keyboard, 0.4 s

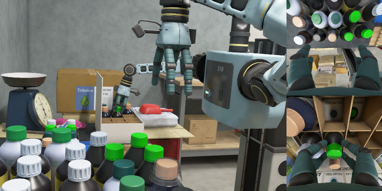R -118 358 1533, -26 96 -7, 23 0 -97, 32, tips 19 -24 131, 19 24 131, -19 24 131, -19 -24 131. L 65 89 652, 0 100 0, -21 0 98, 112, tips 19 66 131, 19 -66 131, -19 -66 131, -19 66 131. Base. Camera 1226, 1 18 98, 100 -6 0

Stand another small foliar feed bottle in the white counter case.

R> r33 s11 thumb -1 0 0
